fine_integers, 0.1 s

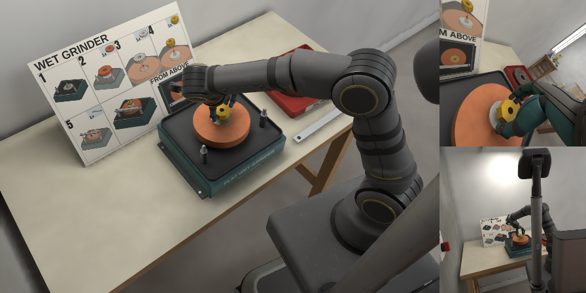R 444 185 152, -1 0 -100, 51 -86 0, 50, tips 13 8 104, 20 70 105, 5 71 105. Base. Camera -126 464 881, 52 -25 -81, -42 -91 2
44353,18539,15215,-30285,-8266,118,4971,1277,810,10445,2025,7018,10504,512,7065,10524,0,0,0

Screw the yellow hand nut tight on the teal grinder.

44275,18543,15280,-26517,-16742,40,5009,1263,825,10446,2027,7038,10504,513,7085,10527,3,-6,1
